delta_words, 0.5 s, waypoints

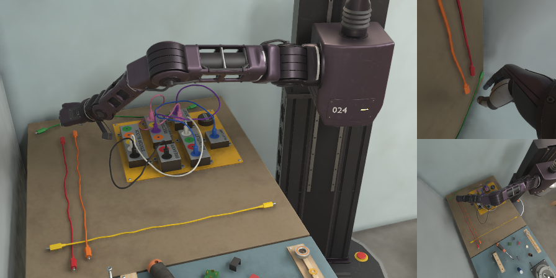R -402 782 1291, -21 62 76, -97 -3 -24, 9, tips 13 24 104, 13 55 105, 6 37 62, -8 33 55, -18 33 50. Base. Camera 829, -1 55 84, 100 1 0

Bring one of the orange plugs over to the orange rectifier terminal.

R right 1 down 40 away 2 close 1t500500500i500500500m500500500r500500500l500500500 B500500500
